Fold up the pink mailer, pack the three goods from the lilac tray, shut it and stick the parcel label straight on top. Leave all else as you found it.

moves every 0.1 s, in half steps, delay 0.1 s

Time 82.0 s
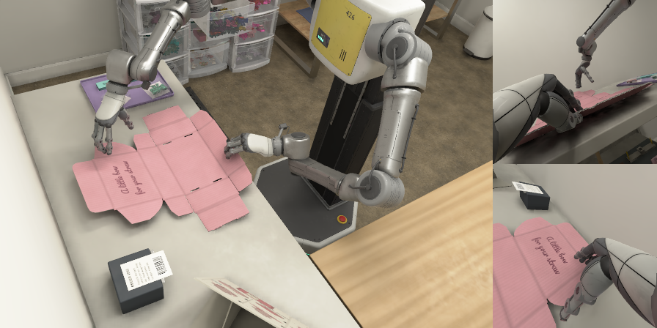C549 R423750485515599497444506417104t509490633i525611635m506612636r489613632e477676579 L515765493425565510565571528000t517459633i526446635m507444634r489444631e619723429

R441484515506536506500 Lt499470486
R448486513507532505500 Lt499470486i497509496r500505498
R469492510505520504500 Lt499470486
Lt499470486
Lt499470485i498510495
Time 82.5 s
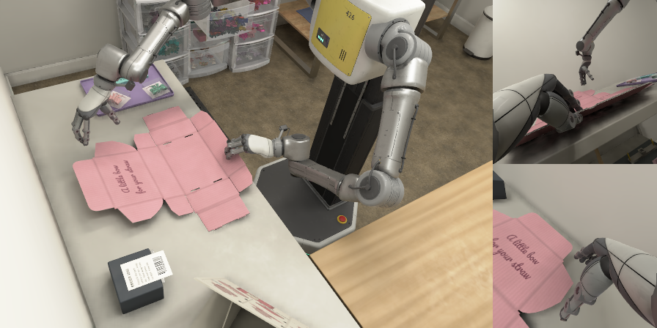C549 R412747487512599498427507432104t509490633i525611635m506612636r489613632e479675574 L515765493425565510565571527000t517459633i525445635m507444634r488444631e619723429

R503498503 Lt499470485
Lt498470486
Lt498470486i497509497
Lt498470486
R506498502 Lt498470486i497509496
Lt498470486i498511495
Lt498470486
Lt498470486i498510496
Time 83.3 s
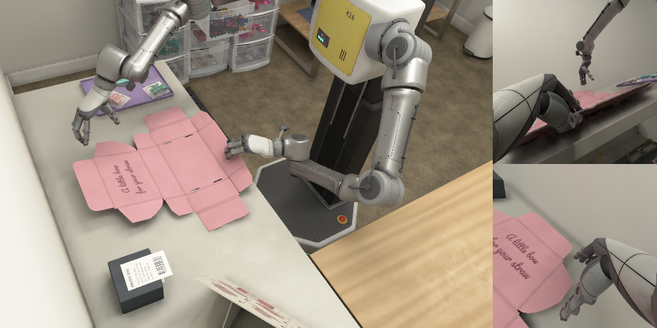C549 R412748487511599498427507432104t509490633i525611635m506612636r489613632e478675574 L515765493425565510565571527000t517459633i526446635m507444634r488444631e619723429

Lt498470486i497509496
R503514503 Lt498470486r500506497
R501542504 Lt498470486
R501566509500502500500 Lt498470485i498510495
R504578512 Lt498470485
R514550516 Lt498470486r501505498
